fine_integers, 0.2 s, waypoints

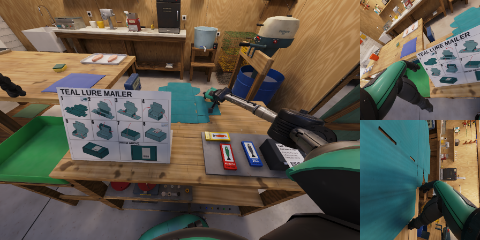R 697 -476 13, 34 -58 -74, 89 46 5, 93, tips 14 -7 124, 24 100 126, 6 101 125, -10 40 66, -22 39 59. L 420 260 336, 0 0 -100, -100 0 0, 96, tips 15 12 123, 23 -106 124, 6 -106 125, -10 -40 66, -21 -39 60. Base. Head -19 40. Camera 116 -27 500, 67 -25 -70, -32 -95 3
69740,-47618,1331,13008,20806,-4371,9286,1390,-745,12409,2367,10009,12573,585,10074,12530,-980,3980,6577,-2168,3916,5938,41966,25974,33574,-22217,22210,-13,9600,1514,1230,12299,2325,-10554,12429,597,-10618,12530,-1012,-4023,6632,-2101,-3890,5990,0,0,0,-3292,7006

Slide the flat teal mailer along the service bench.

71521,-43039,989,13015,20850,-4348,8975,2057,-397,12502,2587,10099,12554,590,10093,12532,-985,3983,6606,-2153,3916,5933,42100,25941,33543,-22222,22219,-2,9600,1510,1203,12307,2258,-10567,12423,552,-10620,12530,-1038,-4007,6699,-2132,-3856,6064,4,3,0,-3290,7006
